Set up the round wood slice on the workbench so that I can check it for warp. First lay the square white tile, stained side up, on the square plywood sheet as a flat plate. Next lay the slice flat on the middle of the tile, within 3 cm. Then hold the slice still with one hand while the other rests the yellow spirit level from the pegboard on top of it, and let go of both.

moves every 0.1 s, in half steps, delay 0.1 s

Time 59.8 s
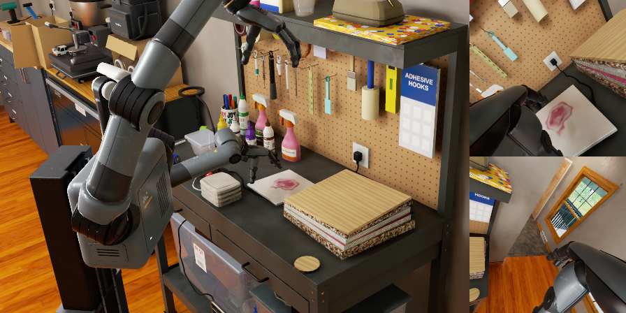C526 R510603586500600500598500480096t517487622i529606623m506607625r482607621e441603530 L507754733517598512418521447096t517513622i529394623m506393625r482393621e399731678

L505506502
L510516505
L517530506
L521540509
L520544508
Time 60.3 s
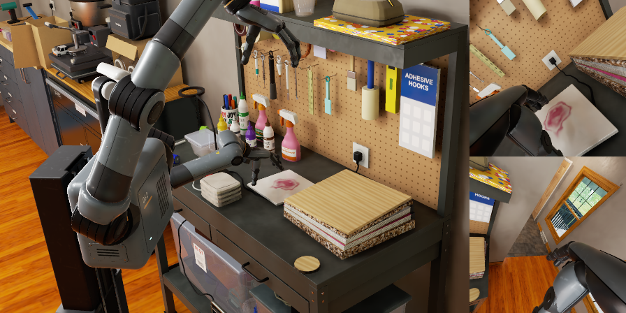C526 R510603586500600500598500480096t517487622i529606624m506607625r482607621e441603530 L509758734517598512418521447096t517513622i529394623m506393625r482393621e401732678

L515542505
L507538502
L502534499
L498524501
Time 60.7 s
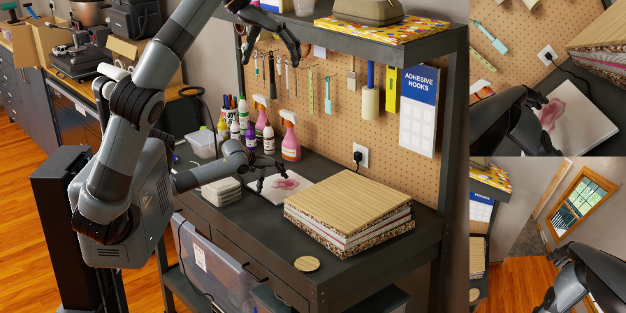C526 R510603586500600500598500480096t517487622i529606623m506607625r482607621e441603530 L512767735517598512418521447096t517513622i529394623m506393625r482393621e404735677

L498514501
L499508498
hold
hold
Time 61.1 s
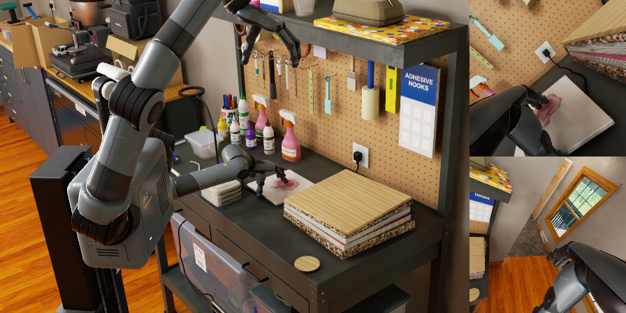C526 R510603586500600500598500480096t517487622i529606623m506607625r482607621e441603530 L512771735517598512418521447096t517513622i529394623m506393625r482393621e405736676

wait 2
L500500500
L500504500
L500508500
L500508500
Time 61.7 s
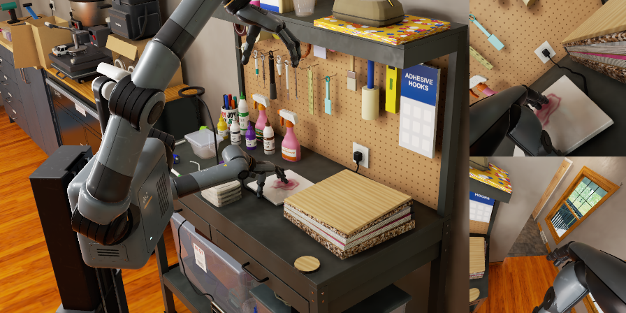C526 R510603586500600500598500480096t517487622i529606623m506607625r482607621e441603530 L512772735517598512418521447096t517513622i529394623m506393625r482393621e405736676

L500508500
L500508500
L500510500
L500500500
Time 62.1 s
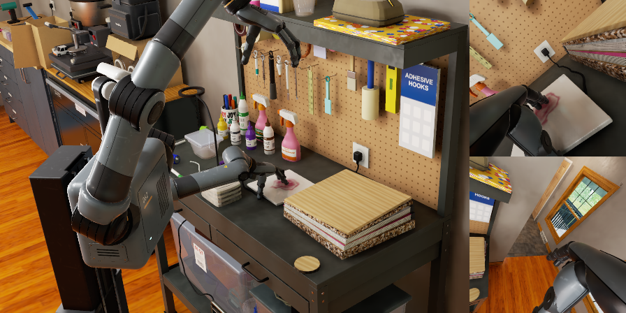C526 R510603586500600500598500480096t517487622i529606623m506607625r482607621e441603530 L512773735517598512418521447096t517513622i529394623m506393625r482393621e405736675

hold
hold
L498500501
hold
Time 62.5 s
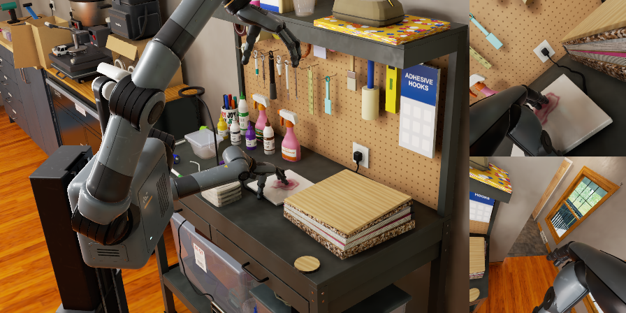C526 R510603586500600500598500480096t517487622i529606624m506607625r482607621e441603530 L512773735517598512418521447096t517513622i529394623m506393625r482393621e405736675

hold
L505494502
L511488507
L517488511
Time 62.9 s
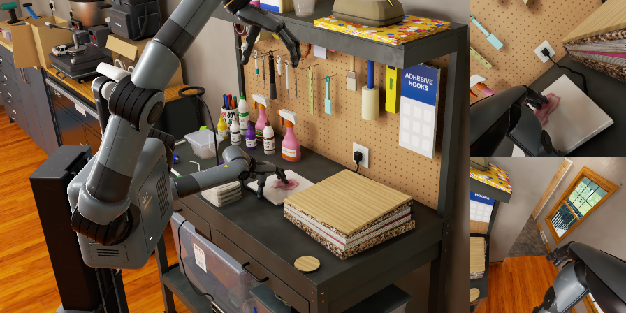C526 R510603586500600500598500480096t517487622i529606624m506607625r482607621e441603530 L513772736517598512418521447096t517513622i529394623m506393625r482393621e405736676

L520496514
L519502512
L517506511t500497501
L517508511
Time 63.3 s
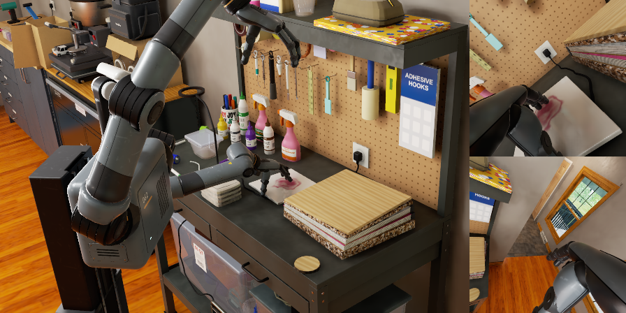C526 R510603586500600500598500480096t517487622i529606623m506607625r482607621e441603530 L517771738517598512418521447096t517516621i529394623m506393625r482393621e409736678

L522508513t501494502
L539508524t501491503
L556508537t501490504
L573508548t501488505
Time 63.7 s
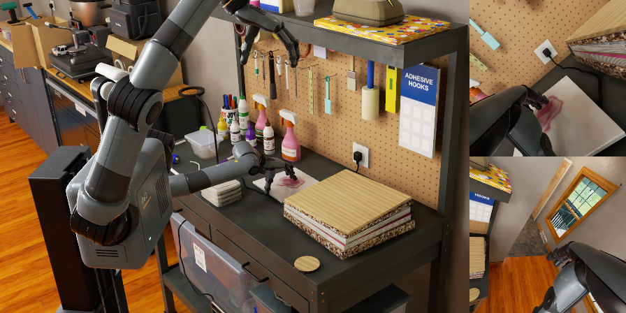C526 R510603585500600500598500480096t517487622i529606624m506607625r482607621e441603530 L523772742517598511418520447096t516519619i529394623m506393625r482393621e415736681

L584508554t502487505
L589508556t502484506
L587508555t503484506
L577506546t504482507
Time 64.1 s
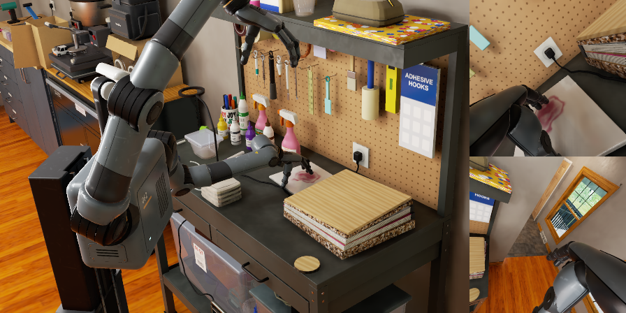C526 R510603585500600500598500480096t517487622i529606623m506607625r482607621e441603530 L540772753516598511418519447096t515518619i529394623m506393625r482393621e434732688

L558504536t503485504
L532502522
L511502507501500497500t501493502
L501502502t500497501
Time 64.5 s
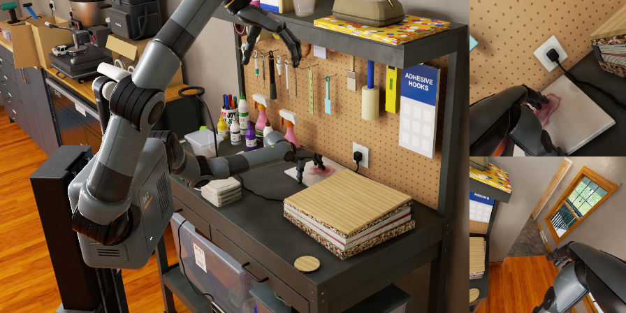C526 R511603586500600500598500480096t517487622i529606623m506607625r482607621e441603530 L550772759516598511418520447096t518506624i529394623m506393625r482393621e449726690

Lt500499501
Lt500501500
L500502500t500502499
L497500497t499503499
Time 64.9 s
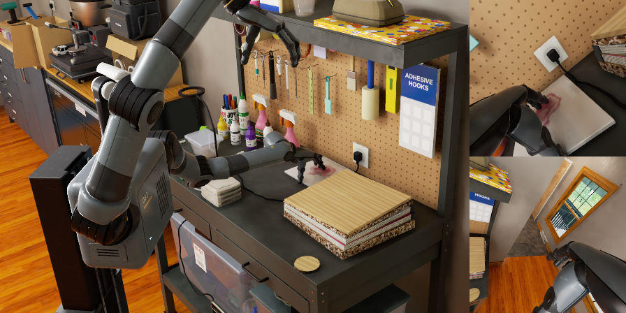C526 R510603586500600500598500480096t517487622i529606623m506607625r482607621e441603530 L550772759517598511418521447096t518506624i529394623m506393625r482393621e450726690

L492500496t499504499
L493502498t499504499
L497504499t499504499
L499508498t499504498
